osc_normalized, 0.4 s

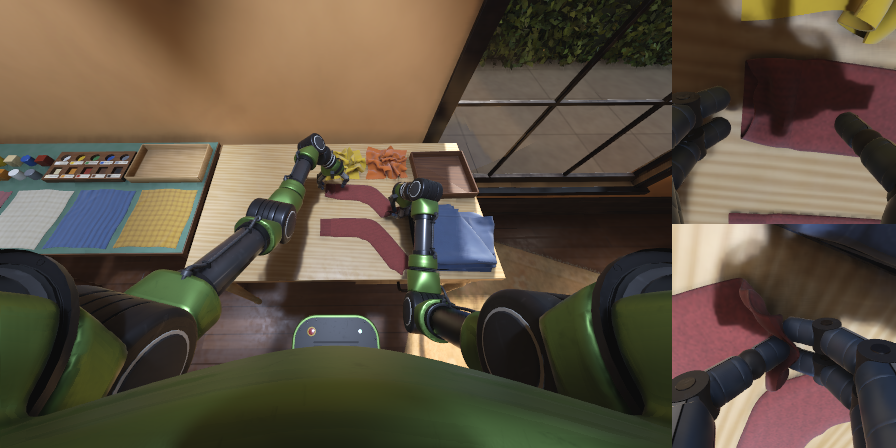R 563 -240 849, 0 0 -100, -91 -42 0, 0, tips 0 -5 140, 12 7 144, -12 7 144. L 703 12 842, 5 0 -100, 0 -100 0, 71, tips 0 44 145, 12 -44 146, -12 -44 146. Base. Head 0 62. Camera 99 -1 1625, 47 0 -88, 0 -100 0

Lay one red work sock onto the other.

[0.000, 0.000, 0.000, 0.000, 0.000, 0.000, 1.00, 0.000, 0.000, 0.000, 0.000, 0.000, 0.000, 0.000, 0.000, 0.000, -0.014, 0.014, -0.077, 0.002, 0.022, 0.000, -0.04, 0.000, 0.001, 0.000, 0.000, 0.006, -0.001, 0.000, 0.011, -0.001, 0.000, 0.000, 0.000, 0.000, 0.000]
